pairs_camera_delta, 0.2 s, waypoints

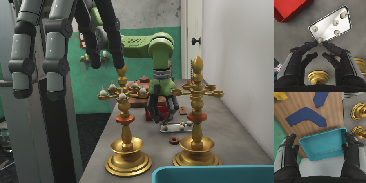R -67 -26 292, 6 96 27, 31 -27 91, 126, tips 18 -74 147, 18 74 147, -18 74 147, -18 -74 147. L 92 96 881, 5 96 27, 85 10 -51, 12, tips 18 14 146, 18 -14 147, -18 -14 147, -18 14 147. Base. Camera 391, -6 -96 -27

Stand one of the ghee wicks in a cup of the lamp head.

R: position x=+0 y=+0 z=+0 rotation rx=+0.2 ry=+0.0 rz=+0.1 | L: position x=+0 y=+2 z=+1 rotation rx=-0.1 ry=+0.3 rz=+0.0 grip=+1 thumb thumb_x=+0 thumb_y=+0 thumb_z=+0 index index_x=+0 index_y=+0 index_z=+0 middle middle_x=+0 middle_y=+0 middle_z=+0 ring ring_x=+0 ring_y=+0 ring_z=+0 | base forward=+0 left=+0 turn_left=+0.0
